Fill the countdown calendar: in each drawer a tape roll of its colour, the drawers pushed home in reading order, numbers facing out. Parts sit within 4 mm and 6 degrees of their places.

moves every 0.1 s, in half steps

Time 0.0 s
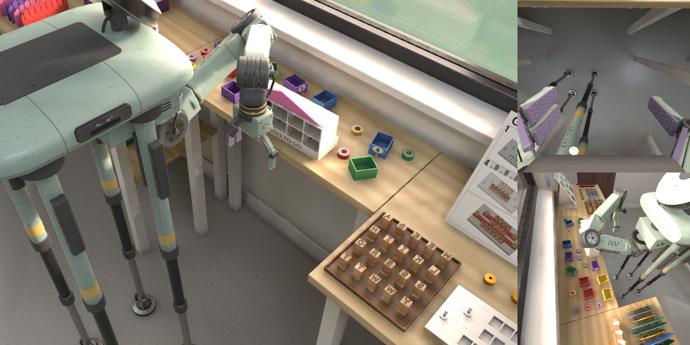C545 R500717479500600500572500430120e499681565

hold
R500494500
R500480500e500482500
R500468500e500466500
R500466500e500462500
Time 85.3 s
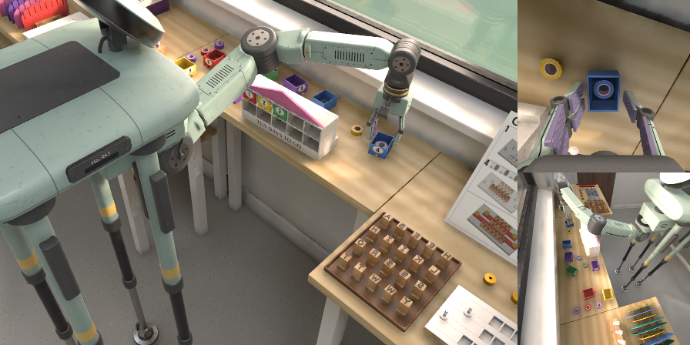C545 R590726510500600500587500451058e505679537

R498500496504500498500
R494500491507500498500
R491504486511500496500
R489508482513500492500
R490516483510500493500
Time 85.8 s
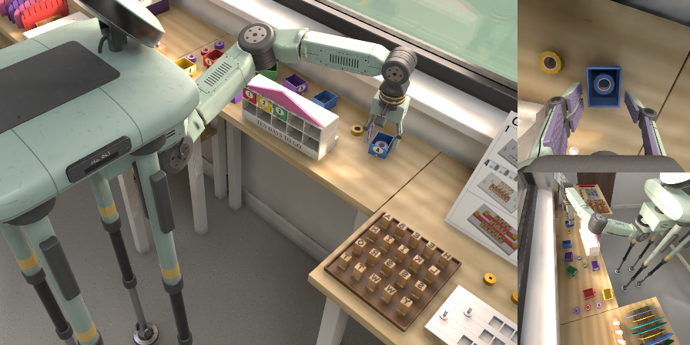C545 R588727507505600509587500451062e503676538

R492522487508500496500
R496520492505500496500
R498514496
hold
R500502500500500500500
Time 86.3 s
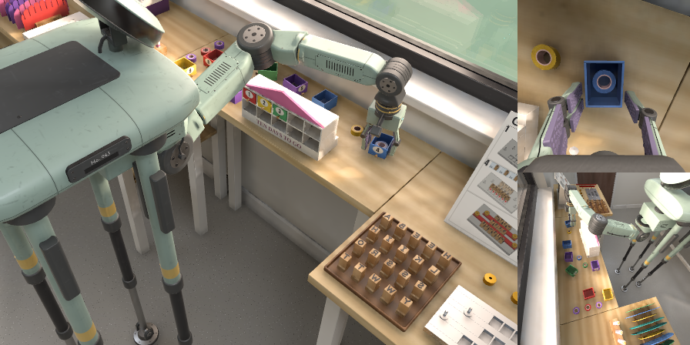C545 R587731505507599512587500451062e502677538

R500500500500500500484
hold
hold
hold
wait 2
R500498500
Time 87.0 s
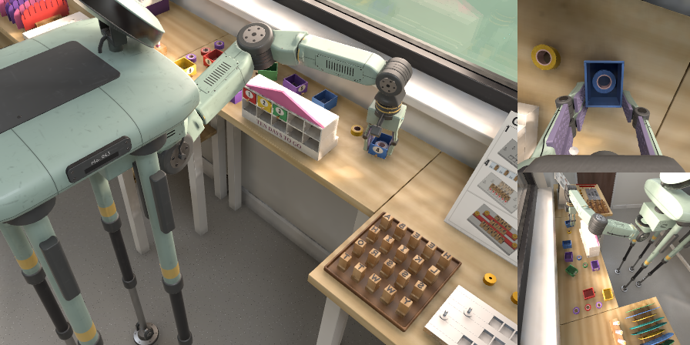C545 R587731505507599512587500451049e502677538

R500490500
R498476499
R494456498
R484440498
R466434492
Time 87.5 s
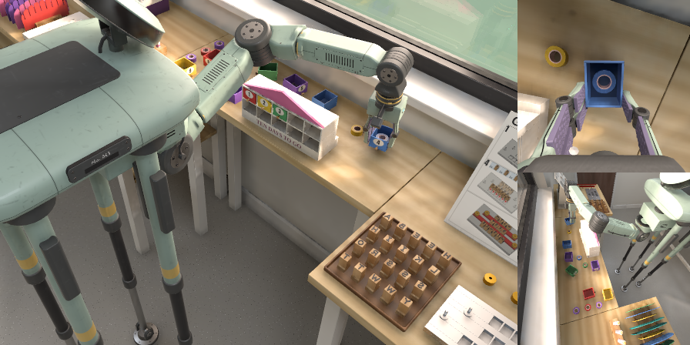C545 R586722505507599512587499451049e501672538

R446432485502502501500e472478511
R433438480502504501500e465482516
R424444475e457476518
R420448470502502501500e455472514
R417450468502502501500
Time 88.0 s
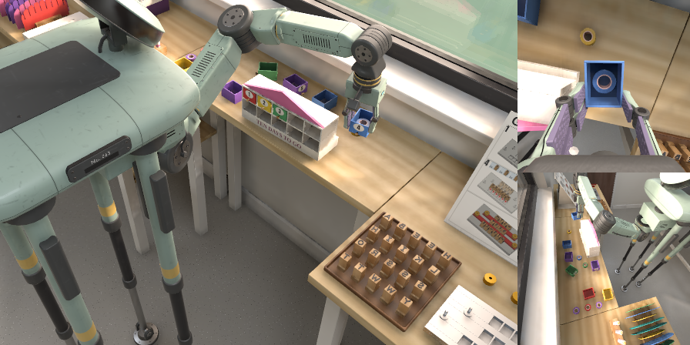C545 R567705499508599513586499449049e490665542

R415458466502504501500
R411466468
R409476472500502500500
R404484475500504500500
R405496484
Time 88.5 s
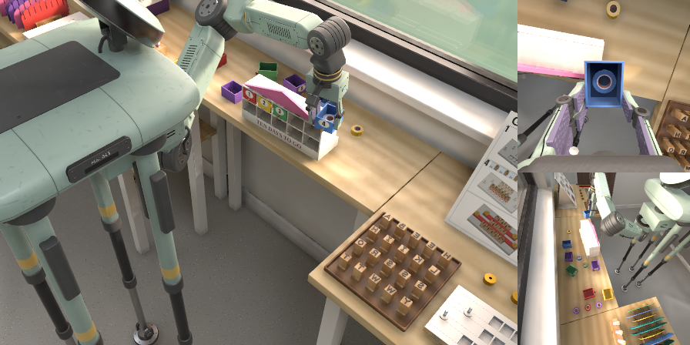C545 R542697491510598514584499446049e476660545

R409512492500502503500
R414534501500502503500
R423552510502502501500
R438556519503502500500
R452556524504502498500
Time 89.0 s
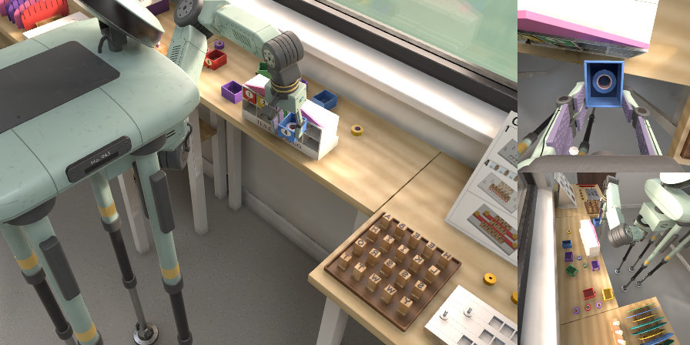C545 R521706492511598516583500444049e461666553

R474542525508502496500
R490526523512500494500
R502512517509500494500
R506504512506500495500
hold
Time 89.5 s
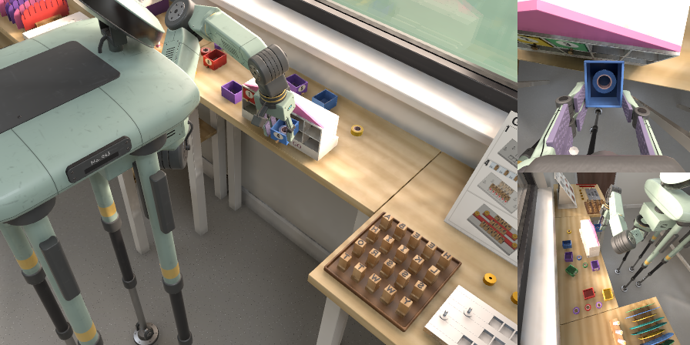C545 R518713498516596523583500444049e456669556

R502500501503500500500
hold
hold
R503500500498500499500
R507502500
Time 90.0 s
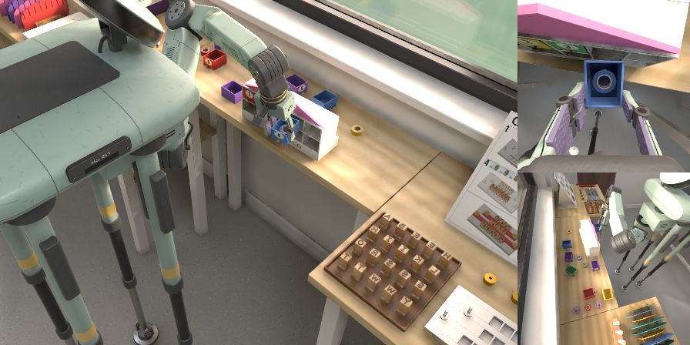C545 R518713498517596524583500444049e456668556

R509504504
R511506506
R512508507
R512506507498502499500
R510498513495508504500
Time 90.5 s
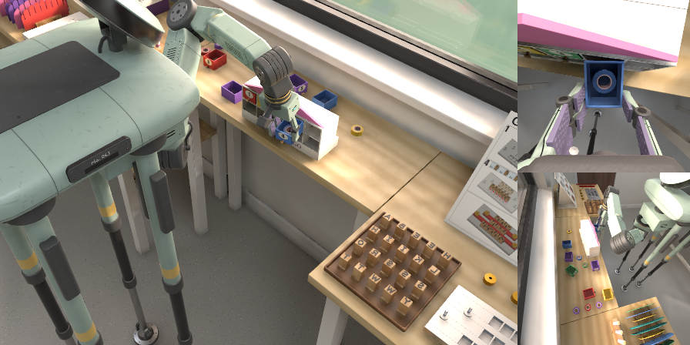C545 R521715499517596524583500444049e457670556

R510494520491512506500
R511492526488514509500
R512490527488514509500
R510494520492510507500
R506498509
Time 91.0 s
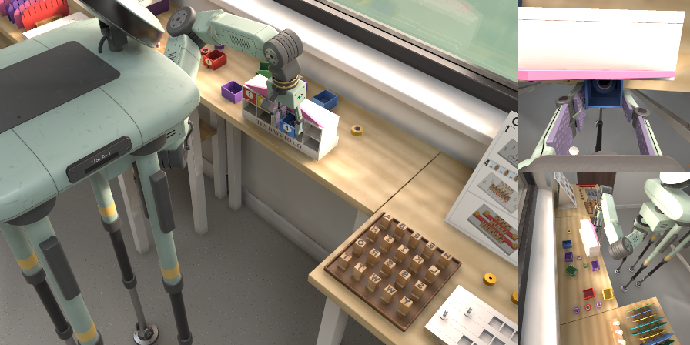C545 R524713505512598513576499435049e456677559

R500498503
hold
hold
hold
R500500500500500500510
R500500500500500500508
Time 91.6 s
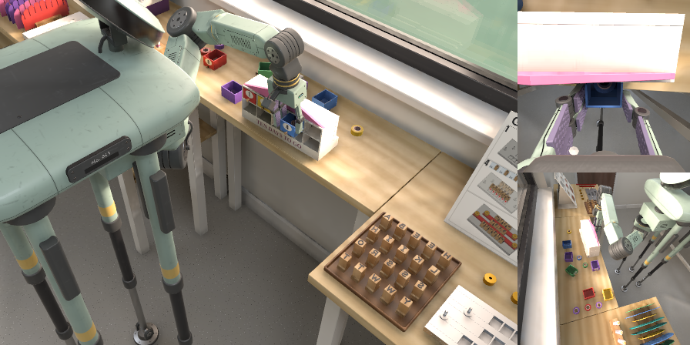C545 R524713506512599513575500434049e456677559

hold
hold
R495500494
R486498482
R476498472
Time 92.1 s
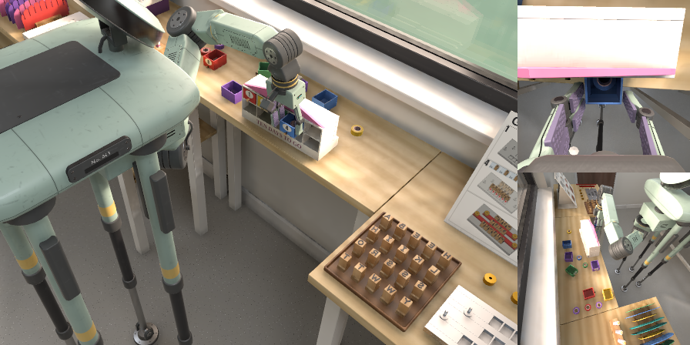C545 R523712504512599513575500434057e456677559

R469500464
R475500464
R494498471
R511498478
R523500490
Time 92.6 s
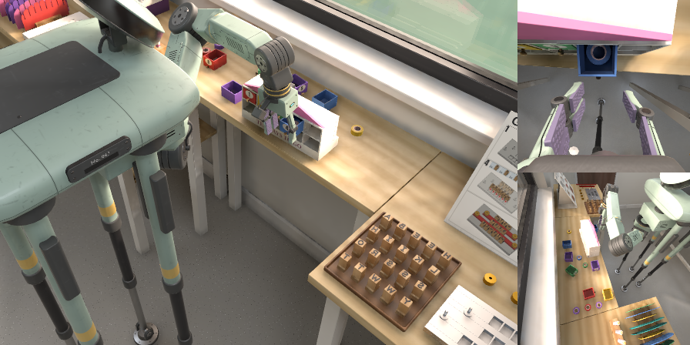C545 R519712496512598513575500434057e458673557

R528500503
R528500519
R524500528
R524500531
R521500526
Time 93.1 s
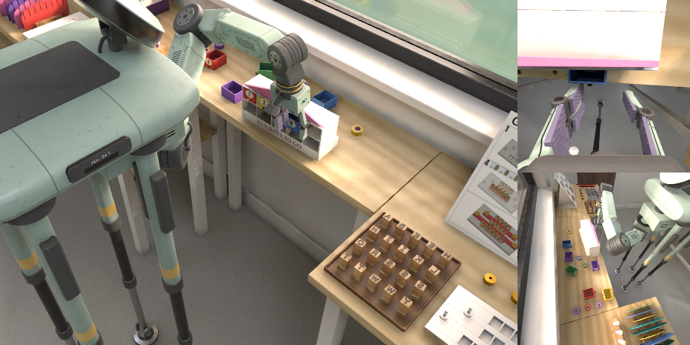C545 R526712500511599513575500434057e461674558

R515500516
R508500509
R505500504
hold
R500500500
hold
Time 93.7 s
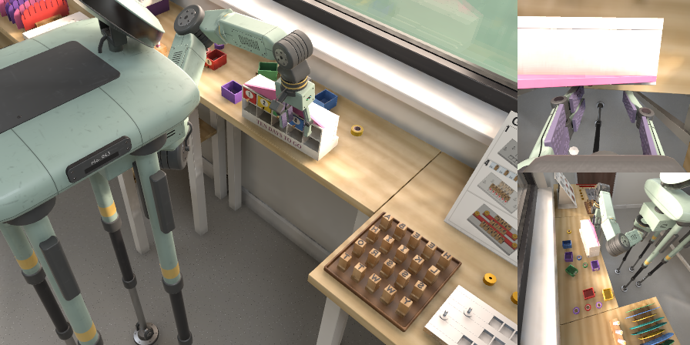C545 R529712503512599513575500434057e461675558

R495500496
R486500492
R468496493
R444492501
R426488522499500502495e412492504
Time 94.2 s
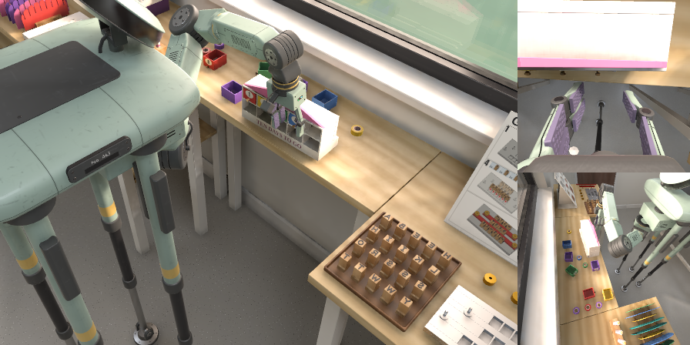C545 R524712502512598513575499434057e456676559

R414484548498500503500e374496501
R409480572498500503500e352504491
R415480586496502505500e343500472
R420478597496500505500e342490451
R428476599498496503500e366488442
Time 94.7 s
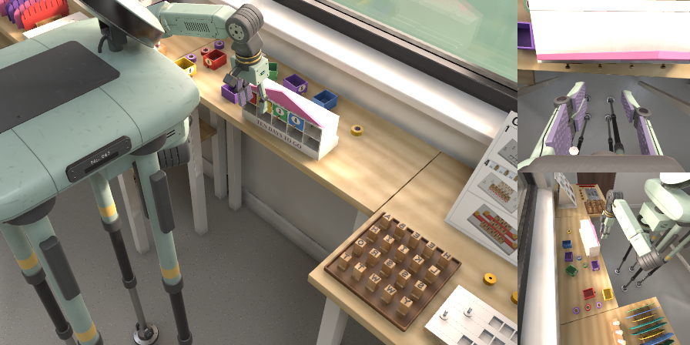C545 R501707519510599510575499434052e416675554

R434478608498492503500e396494445
R442486614496488505500e422494451
R452496614499484504500e450502467
R458506619499480504500e466498475
R465518624498478503500e477488478
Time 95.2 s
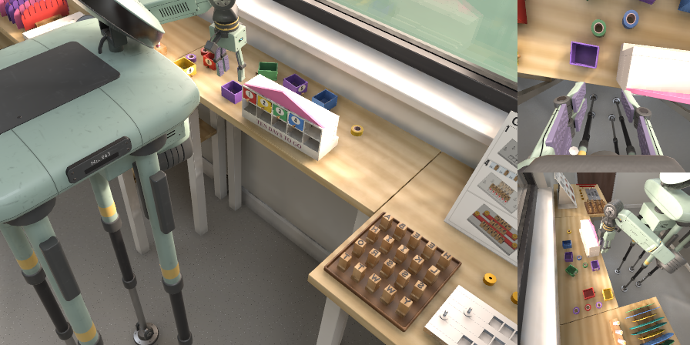C545 R484704552506600507583499444052e396675542

R469524624498476503500e493494492
R474528621500478503500e507510510
R480530623500478503500e517516520
R484530625499476502500e528514526
R485530624499478502500
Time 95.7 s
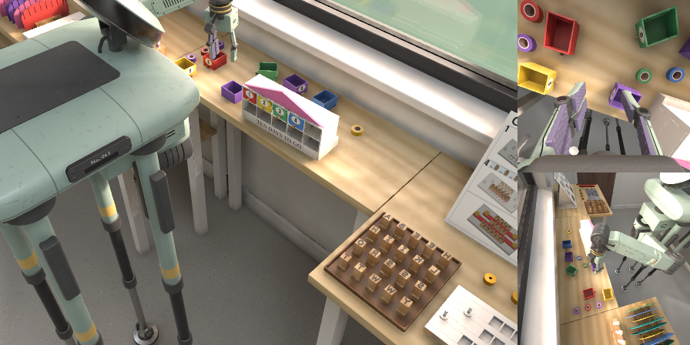C545 R477711586503600504593499463052e398677545

R485530626499478502500
R487530628499478502500
R488530626499478502500
R486530625500476503500
R486528619500478503500
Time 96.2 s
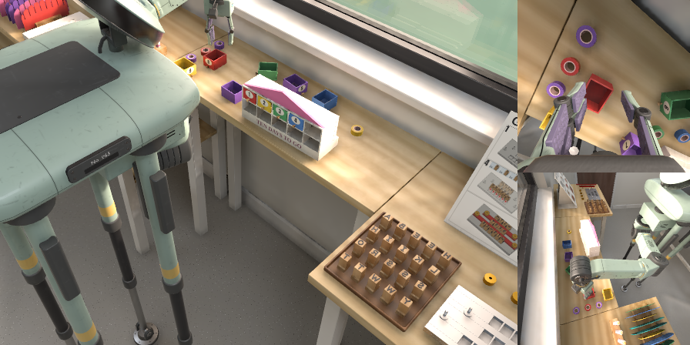C545 R472719621501600501599499483052e414681555

R486526605499482502500
R489520582502484501500
R493514552503490502500
R498506529502494501500
R503504512502498501500
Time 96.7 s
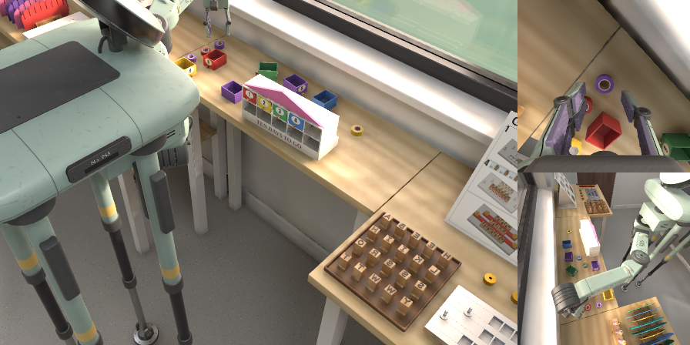C545 R469723639501600499600499495052e431684561

hold
hold
hold
hold
hold
R502498501
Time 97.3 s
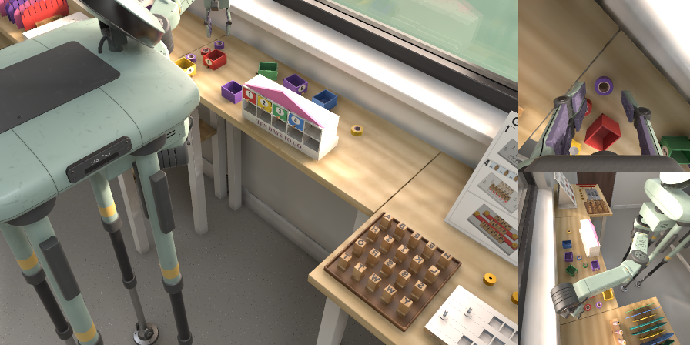C545 R469723640500600500600500495052e431684561

hold
hold
hold
R500512500500500500494
R500524500
R500536500
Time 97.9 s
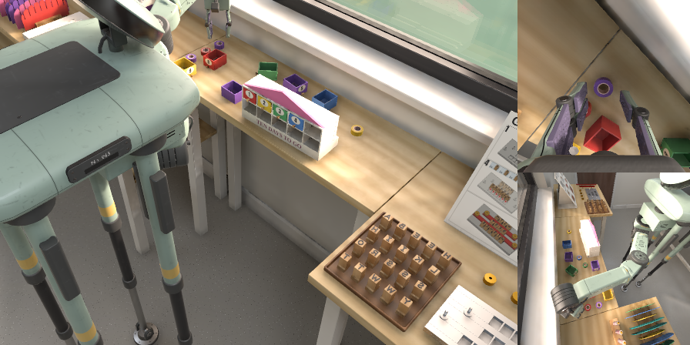C545 R469726640500600500600500495046e431685561

R500540500
R500530500
R500520500500500500486
hold
hold
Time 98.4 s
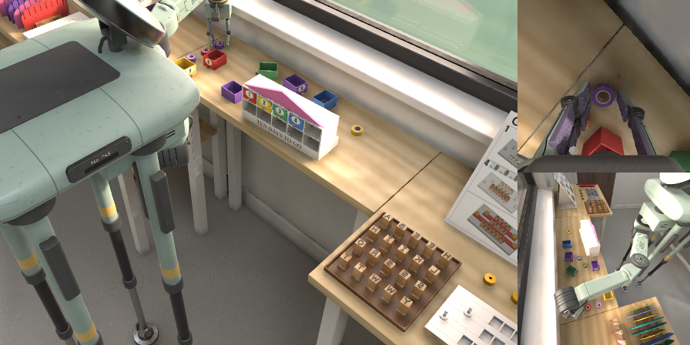C545 R469733640500600500600500495036e428689561

hold
R500498500
R500486500
R502472497500498500500
R515458486500496500500
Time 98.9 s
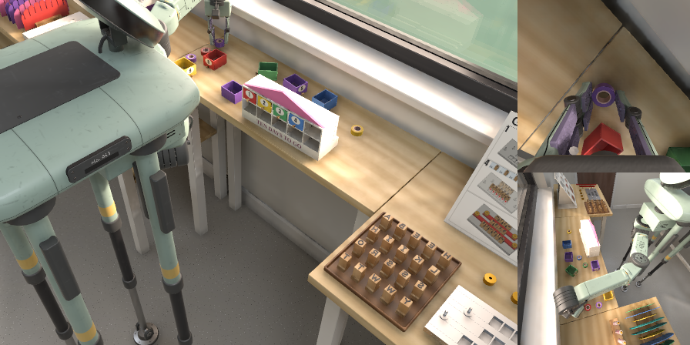C545 R469730640500600500600500496034e429687561

R529452474500490500500
R550460453500484500500
R568472433500478500500
R580486423500472500500
R592496414498470499500
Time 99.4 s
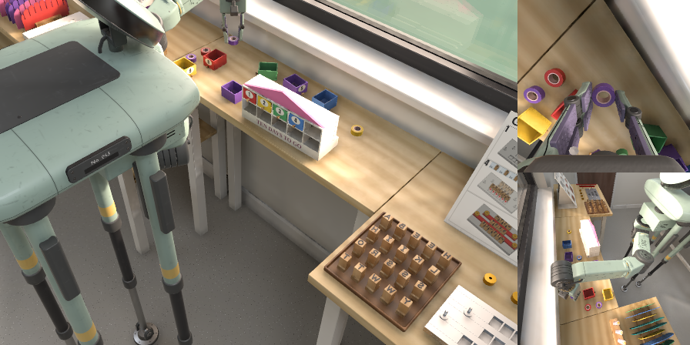C545 R482721628500600501600500510034e427681559

R596502409498470499500
R596502409498468499500
R592500411498468499500
R596500409498468499500
R594500411498470499500
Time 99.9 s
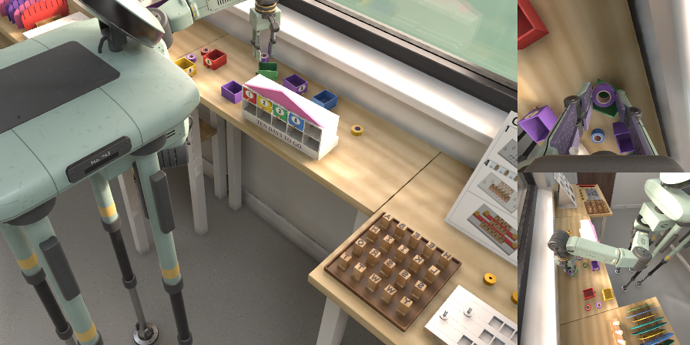C545 R508721603500600501592500539034e432678559

R592500414498470499500
R584500421498472499500
R570500433498476499500
R548500453498484499500
R530500470498490499500
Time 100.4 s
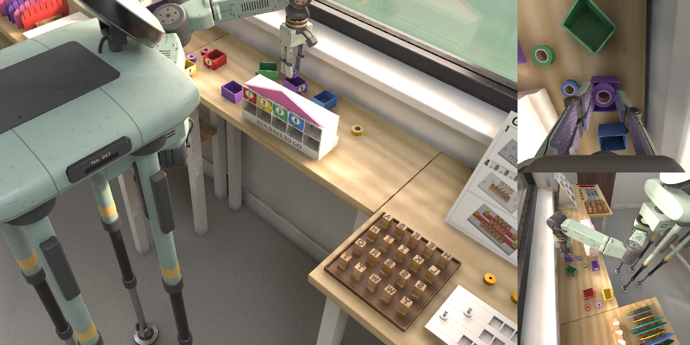C545 R531721581500600500579500562034e445675559

R514500488
hold
hold
hold
hold
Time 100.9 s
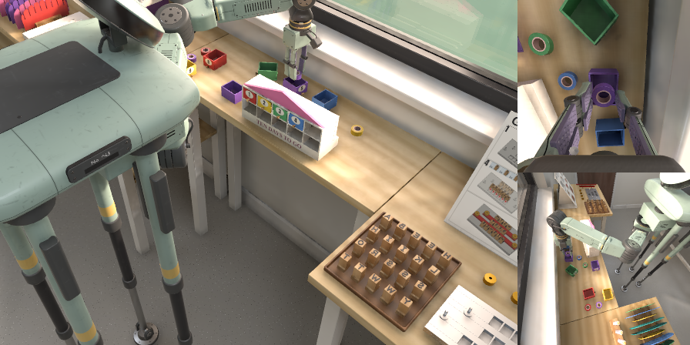C545 R533721579500600500577500563034e446675559

hold
hold
R498500499
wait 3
R502504501
R502510501
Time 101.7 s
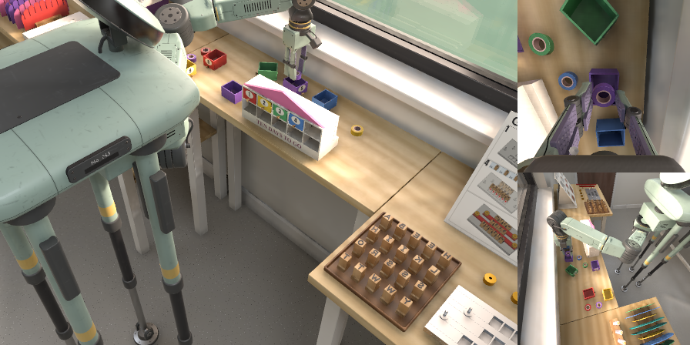C545 R533721579500600500578500563034e446675559

R501516498
R501520498
R500520500
R500514500
R500506500
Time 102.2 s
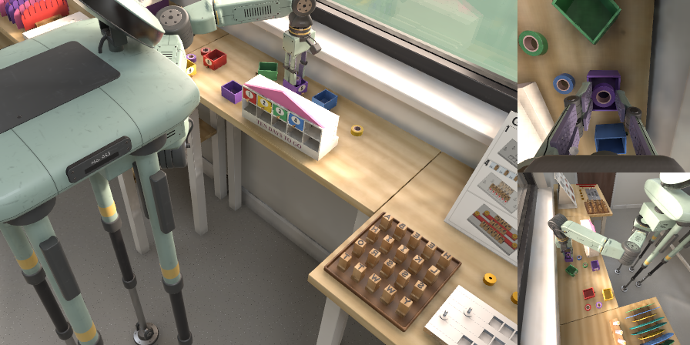C545 R533726579500600500578500563034e445678560

R500502500502500501524
hold
R500500500500500500500
R500500500
hold
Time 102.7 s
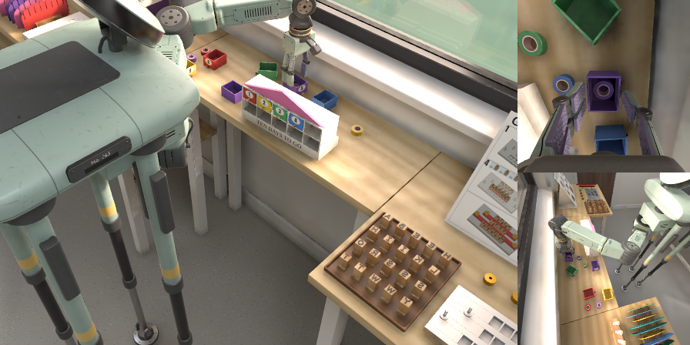C545 R533726579500600500577500563058e445678560

hold
R501500498500500500504
R504500495502500501500
R506500492505500504500
R510502487510500507500
